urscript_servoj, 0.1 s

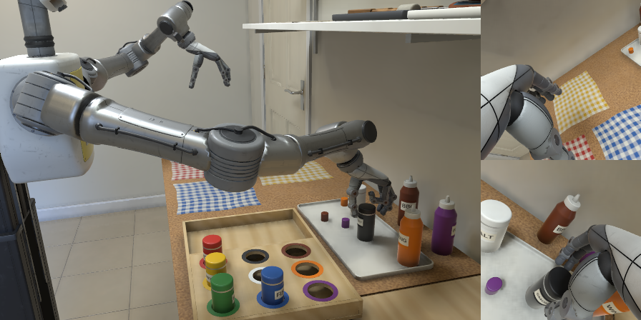R joints 63 43 -55 59 -127 57 -144, 814 -243 88, -1 0 -100, 100 -9 -1, 59, tips 12 13 134, 26 88 136, 7 88 135, -11 43 71. L joints 55 79 -19 121 -103 95 -131, 514 292 372, 0 0 -100, -100 0 0, 104, tips 9 10 133, 25 -112 135, 7 -113 135, -11 -113 131. Torso joints 732. Base. Camera 256 -1116 568, 23 92 -32, 97 -26 -4
servoj([1.1012, 0.7508, -0.9512, 1.0326, -2.2247, 0.9966, -2.5108]) # right
rq_move(110) # right
set_thumb([0.012, 0.013, 0.134]) # right
set_index([0.026, 0.088, 0.136]) # right
set_middle([0.007, 0.088, 0.135]) # right
set_ring([-0.011, 0.043, 0.071]) # right
servoj([0.9628, 1.3770, -0.3320, 2.1068, -1.7942, 1.6573, -2.2843]) # left
rq_move(0) # left
set_thumb([0.009, 0.010, 0.133]) # left
set_index([0.025, -0.112, 0.135]) # left
set_middle([0.007, -0.113, 0.135]) # left
set_ring([-0.011, -0.113, 0.131]) # left
set_torso([0.732])
set_base([0.000, 0.000, 0.0000])

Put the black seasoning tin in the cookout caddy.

servoj([1.0944, 0.7450, -0.9548, 1.0257, -2.2307, 0.9842, -2.5080]) # right
rq_move(112) # right
set_ring([-0.011, 0.044, 0.071]) # right
set_base([0.000, 0.000, 0.0001])
